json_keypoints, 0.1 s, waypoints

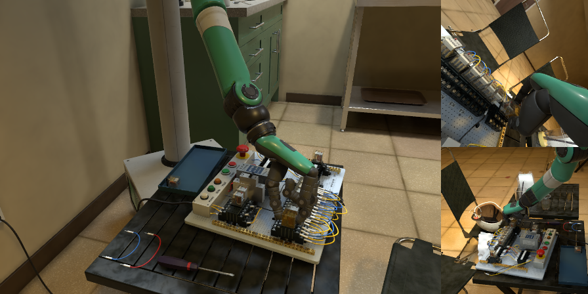R 710 -26 82, 33 -30 -90, 81 58 11, 11, tips 20 36 152, 25 80 155, 9 56 78. Camera 1149 -392 530, -80 38 -45, 44 90 -3
{"arm": {"points": [670.4, 9.8, 189.5, 697.6, -34.9, 80.4, 723.0, -16.7, 83.8], "thumb": [19.5, 36.1, 152.2], "index": [24.7, 79.8, 154.8], "middle": [8.9, 56.1, 78.2]}}

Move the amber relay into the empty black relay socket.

{"arm": {"points": [670.7, 10.1, 199.8, 695.6, -35.5, 90.3, 723.2, -15.5, 93.6], "thumb": [19.4, 34.5, 152.3], "index": [23.4, 83.8, 154.9], "middle": [8.9, 55.5, 78.9]}}
